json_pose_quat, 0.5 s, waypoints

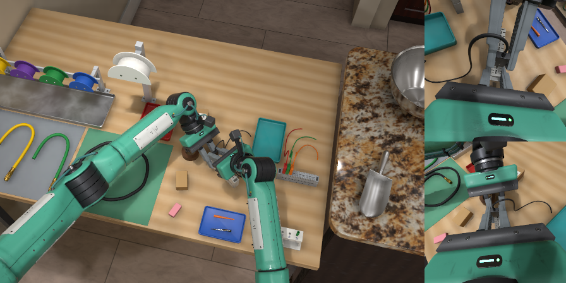R 744 -2 78, 32 72 -61, 92 -40 1, 17. L 747 1 22, -29 -65 -70, -91 41 0, 20. Camera 115 -254 1269, 48 20 -86, 41 -91 1
{"right": {"position": [0.744, -0.002, 0.078], "rotation": [0.239, -0.751, -0.492, -0.370], "gripper": 0.017}, "left": {"position": [0.747, 0.001, 0.022], "rotation": [0.322, 0.502, -0.774, 0.212], "gripper": 0.020}}

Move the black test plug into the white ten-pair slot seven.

{"right": {"position": [0.727, -0.038, 0.082], "rotation": [0.241, -0.750, -0.492, -0.370], "gripper": 0.000}, "left": {"position": [0.747, 0.002, 0.018], "rotation": [0.318, 0.505, -0.775, 0.209], "gripper": 0.000}}
